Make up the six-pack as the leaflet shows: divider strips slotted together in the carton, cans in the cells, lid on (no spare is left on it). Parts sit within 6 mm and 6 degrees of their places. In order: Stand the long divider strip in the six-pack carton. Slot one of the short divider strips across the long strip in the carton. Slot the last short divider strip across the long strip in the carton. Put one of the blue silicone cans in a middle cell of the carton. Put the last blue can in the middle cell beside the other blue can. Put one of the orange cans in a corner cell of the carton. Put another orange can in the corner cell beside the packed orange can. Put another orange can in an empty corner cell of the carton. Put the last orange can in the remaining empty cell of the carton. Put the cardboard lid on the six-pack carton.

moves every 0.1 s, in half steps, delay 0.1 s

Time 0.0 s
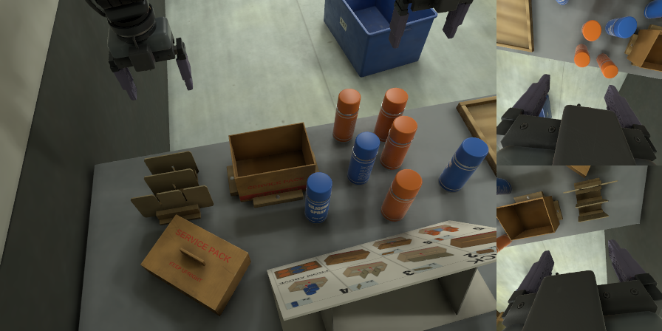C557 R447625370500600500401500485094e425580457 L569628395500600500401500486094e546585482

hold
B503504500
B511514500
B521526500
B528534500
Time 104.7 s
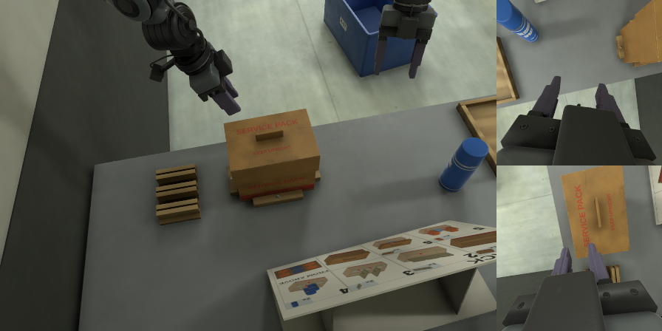C557 R476647379534594505515499401030e388567409 L562653396491593463403500523061e611557475

hold
hold
hold
hold
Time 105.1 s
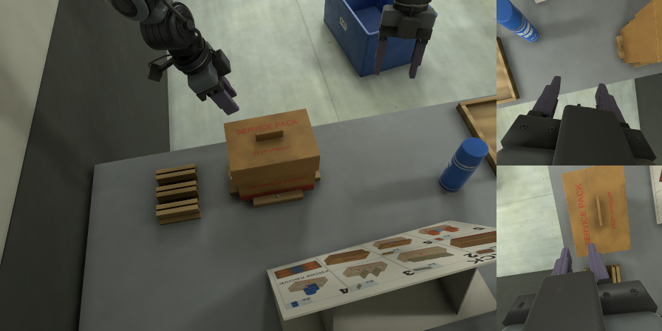C557 R476648379534594505515500401030e389567409 L562653396491593463403500523061e611557475

hold
hold
hold
hold
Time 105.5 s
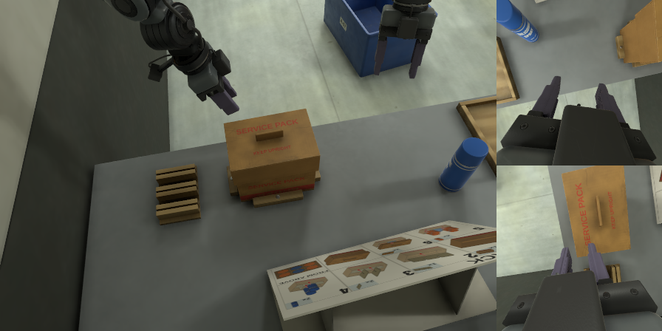C557 R476648378534594505515500401030e389567408 L562653396491593463403500523061e611557475

done
